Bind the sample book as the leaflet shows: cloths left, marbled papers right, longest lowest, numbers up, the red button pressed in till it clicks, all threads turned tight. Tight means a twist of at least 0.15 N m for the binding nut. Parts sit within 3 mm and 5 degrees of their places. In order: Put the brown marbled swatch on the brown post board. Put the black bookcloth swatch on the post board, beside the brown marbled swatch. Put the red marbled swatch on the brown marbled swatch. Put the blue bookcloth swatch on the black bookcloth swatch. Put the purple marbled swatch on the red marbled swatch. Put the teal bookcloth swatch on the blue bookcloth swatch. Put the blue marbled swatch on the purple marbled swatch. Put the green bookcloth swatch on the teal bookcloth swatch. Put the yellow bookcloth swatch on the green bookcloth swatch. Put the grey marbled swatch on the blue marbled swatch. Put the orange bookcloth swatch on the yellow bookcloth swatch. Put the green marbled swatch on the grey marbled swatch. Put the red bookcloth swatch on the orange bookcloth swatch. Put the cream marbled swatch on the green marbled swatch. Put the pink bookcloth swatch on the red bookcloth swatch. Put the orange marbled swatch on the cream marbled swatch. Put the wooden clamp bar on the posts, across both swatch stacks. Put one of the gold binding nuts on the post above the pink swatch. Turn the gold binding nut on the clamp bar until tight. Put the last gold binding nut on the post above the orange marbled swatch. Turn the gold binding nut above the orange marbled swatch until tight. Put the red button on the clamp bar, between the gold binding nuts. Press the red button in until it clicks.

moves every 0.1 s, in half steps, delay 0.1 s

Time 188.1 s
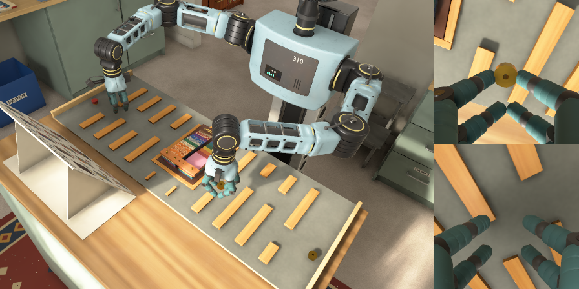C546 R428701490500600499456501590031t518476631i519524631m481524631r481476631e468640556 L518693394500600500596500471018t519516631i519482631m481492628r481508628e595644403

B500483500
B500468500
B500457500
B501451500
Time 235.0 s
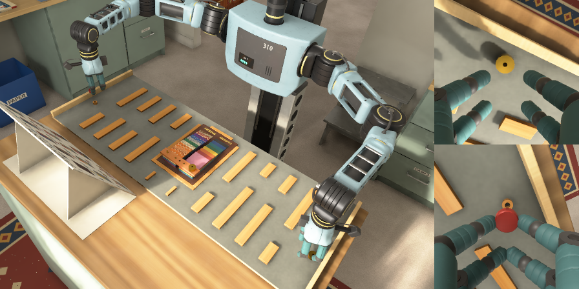C546 R405697508500600500456500590018t518483631i519517631m481506627r481494627e445640574 L577702356500600500476500403032t519524631i519476631m481476631r481524631e624647417

L505520504500504500500
L506534506500506500500
L505540504
L502538503
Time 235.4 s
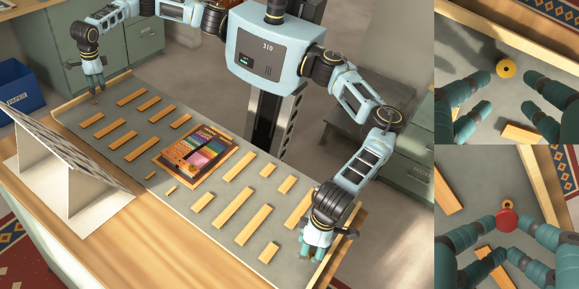C546 R405697508500600500456500590018t518483631i519517631m481506627r481494627e445640574 L578706357500600500474500403032t519524631i519476631m481476631r481524631e625648417

L499530503t500495500i500505500m500505500r500495500
L501516502i500510500
Lt500495500i500504500m500505500r500495500
Lt500495500i500504500m500505500r500495500
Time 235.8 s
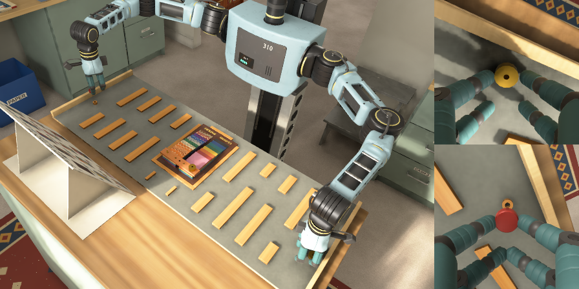C546 R405697508500600500456500590018t518483631i519517631m481506627r481494627e445640574 L577711357500600500473500404022t519520631i519482631m481480631r481520631e625650417

Lt500499500i500499500m500505500r500495500
Lt500498499i500502499m500502499r500498499
L501500502t500495498i500509497m500507497r500494497
Lt500490496i500515494m500512495r500488495
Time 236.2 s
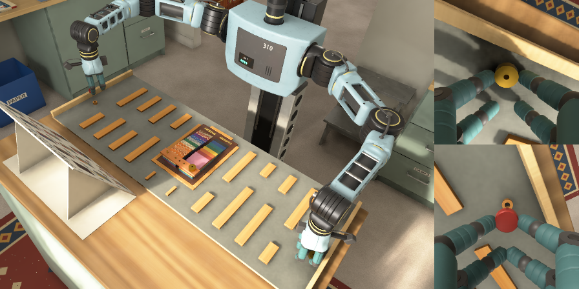C546 R405697508500600500456500590018t518483631i519517631m481506627r481494627e445640574 L578711357500600500473500404021t519518631i519481631m481484631r481516630e625650417

L501496502t500490496i500517494m500513495r500487495
L501478502t500489496
L501452502t500490497
L494418506i500516494
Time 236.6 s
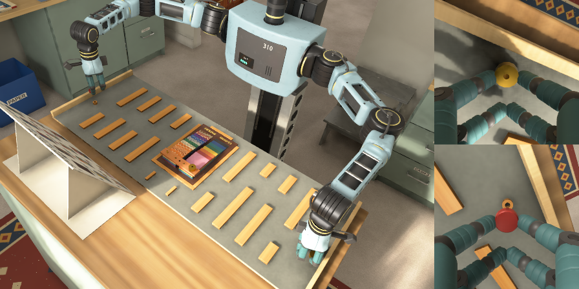C546 R405697508500600500456500590018t518483631i519517631m481506627r481494627e445640574 L578709357500600500473500404017t519517630i519483630m481494627r481506627e625649417

L484398513t500494498i500512496m500499500r500500501
L455414534500496500500t500495499i500510497m500498501r500502501e489470498
L424446555500488500500t500493498i500512496m500500501r500500501
L399476571500476500500t500492497i500514495m500502499r500498499
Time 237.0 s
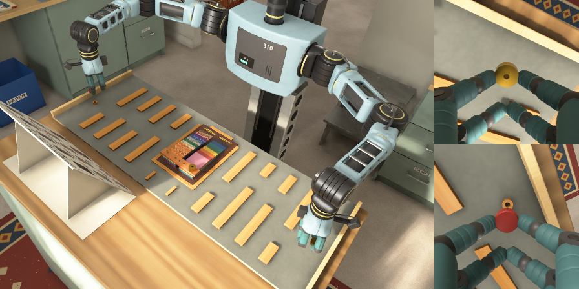C546 R405697508500600500456500590018t518483631i519517631m481506627r481494627e445640574 L574695360500600500475499403018t519517631i519483631m481492628r481508628e625645417

L390492577502464499500t500490497i500515495m500504498r500496498
L387496579503456501500t500489496i500516494m500506497r500495497
L388498581501454502500m500505498
L388498581501454502500
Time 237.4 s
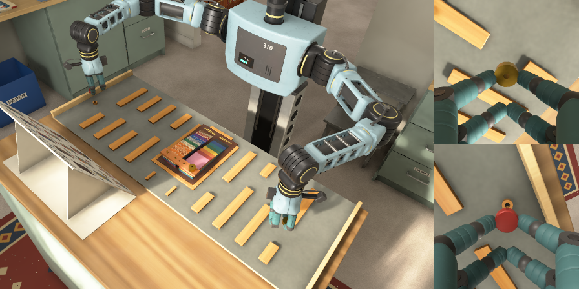C546 R405697508500600500456500590018t518483631i519517631m481506627r481494627e445640574 L555693372501600500495500400017t519517630i519483631m481494627r481506627e620644416

L390500580501454502500t500492498i500513495m500506498r500494498
L388500578501452502500t500505503i500491504m500492504r500508504e425494492
L392500576501454502500t500506504
L422500556501466502500
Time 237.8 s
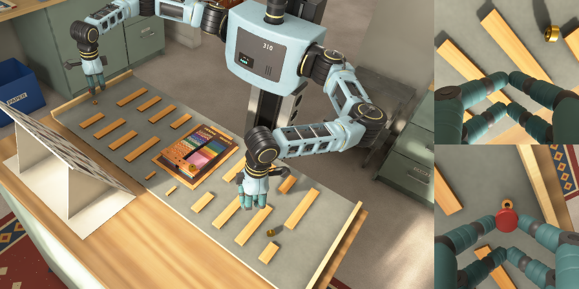C546 R405697508500600500456500590018t518483631i519517631m481506627r481494627e445640574 L536693386500600500522499402002t519511629i519492628m481491629r481509629e609644414

Lt500502501
Lt500501500
hold
L503498501
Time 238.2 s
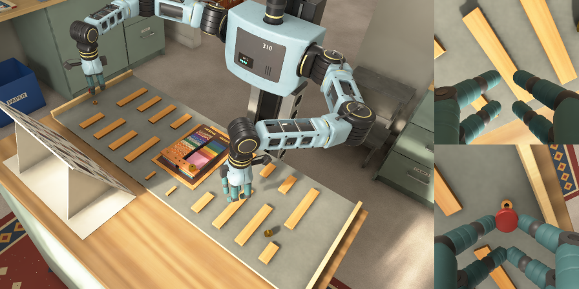C546 R405697508500600500456500590018t518483631i519517631m481506627r481494627e445640574 L529693391500600500533500406012t519514631i519486631m481486631r481514631e602643414

hold
hold
L520500487499512503500t500508500i500491500m500491500r500509500
L542500473497528507500t500510500i500490500m500490500r500510500
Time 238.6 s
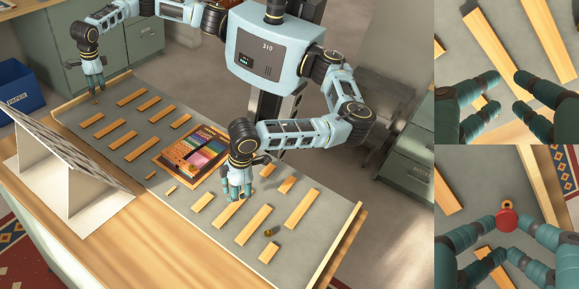C546 R405697508500600500456500590018t518483631i519517631m481506627r481494627e445640574 L529693391500600500532500405013t519515631i519486631m481486631r481514631e602643414

L567502453497548514500
L583504441498564518500
L585514437499574520500t500501500
L577524442500578522500
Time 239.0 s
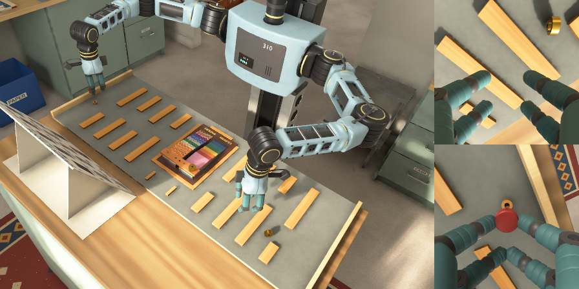C546 R405697508500600500456500590018t518483631i519517631m481506627r481494627e445640574 L539694383492600500505501400031t519524631i519476631m481477631r481524631e611644414

L563532454502578521500
L548532464503576519500
L534526475504566517500
L525520484503552512500
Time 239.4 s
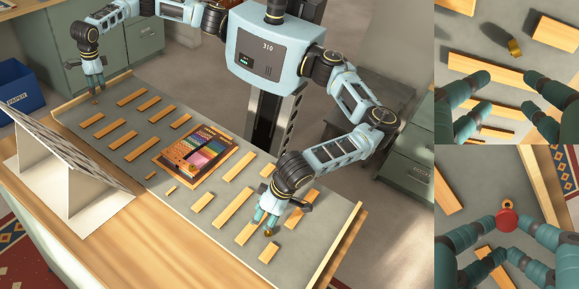C546 R405697508500600500456500590018t518483631i519517631m481506627r481494627e445640574 L548699375482598508461500408032t519524631i519476631m481476631r481524631e620648416

Rt500510497i500481492 L514512493503532508500
hold
L503500501
hold
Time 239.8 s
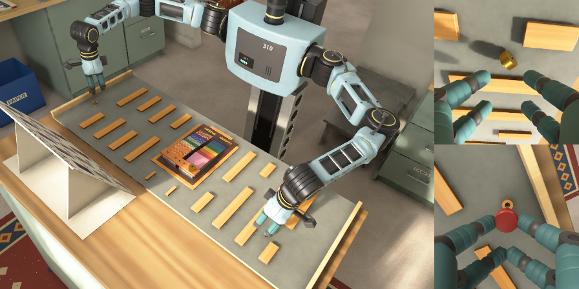C546 R405697508500600500456500590018t518483631i519517631m481506627r481494627e445640574 L551701373479597514445500417032t519524631i519476631m481476631r481524631e621649416

hold
R500500500500482500500t500508497i500486494m500496498r500504498
R499500498500460500500t500503499i500495498m500499499r500501499
R498502497500432500500t500499500i500501500m500501500r500499500
R497504495500410500500t500497500i500503500m500503500r500497500
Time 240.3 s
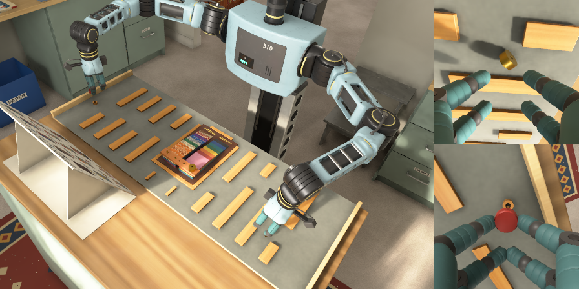C546 R405697508500600500448500586019t518482631i519517631m481506627r481493627e445640574 L551701373480597513445500417032t519524631i519476631m481476631r481524631e621649416

R494506494500396500500t500495500i500505500m500505500r500495500
R493506493500390500500t500493500i500507500m500512502r500488502
R493506493500388500500t500496500i500504500m500513503r500488503e498498487
R493506493500388500500t500499500m500511503r500490503e498498487
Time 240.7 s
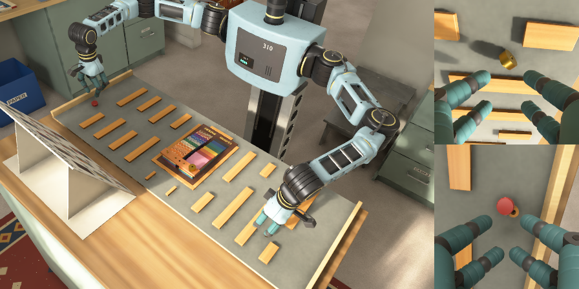C546 R403698507500600500411500546030t518477631i519523631m481512628r481488628e445641572 L551701373480597513445500417032t519524631i519476631m481476631r481524631e621649416

R493506493500388500500r500493502e498498487
R494506494500388500500m500504501e498500487
R494506494498388501500e496496483
R494504494498388501500e496498483
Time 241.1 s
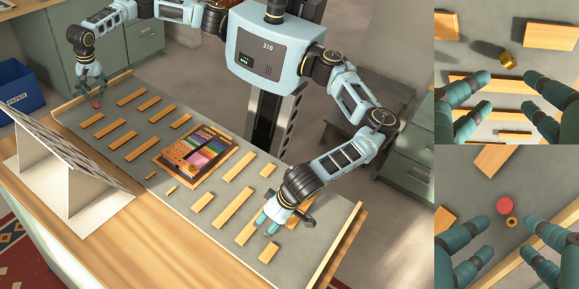C546 R402699506500600500402500482033t518476631i519524631m481523631r481477631e444641570 L551701373480597513445500417032t519524631i519476631m481476631r481524631e621649416

R496502493499388503500
R497504495501388502500
R497504495501388502500
R495504496500388500500
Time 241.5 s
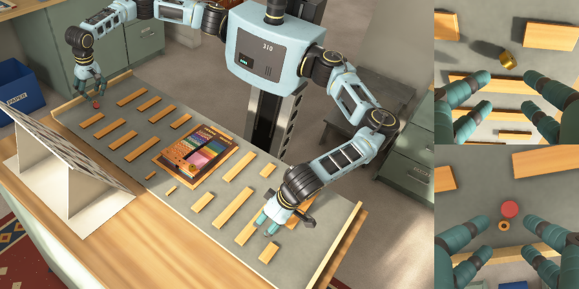C546 R401700504499600500433499426033t518476631i519524631m481524631r481477631e444641568 L551701373480597513445500417032t519524631i519476631m481476631r481524631e621649416

R495502496500388500500
R498502497500388500500
R498502497501388502500e498496487
R499502498501388502500
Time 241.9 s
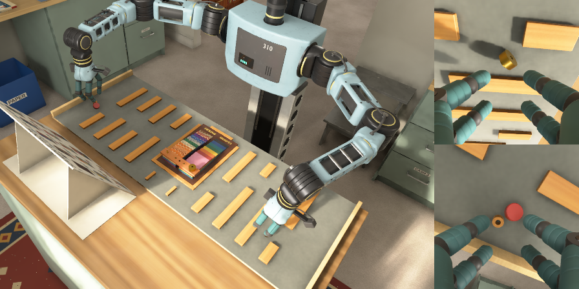C546 R400701503500600500491500400033t518476631i519524631m481524631r481477631e443642567 L551701373480597513445500417032t519524631i519476631m481476631r481524631e621649416

R499502498501388502500
R500500500500392500500
R500500500500406500500
R500500500500426500500
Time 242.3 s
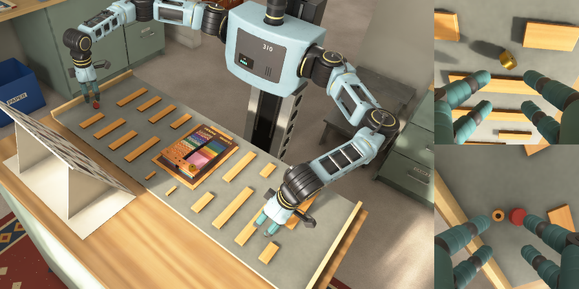C546 R399701503500600500553500415032t518476631i519524631m481524631r481477631e443642566 L551701373480597513445500417032t519524631i519476631m481476631r481524631e621650416

R500500500500456500500
R500500500500478500500
hold
hold
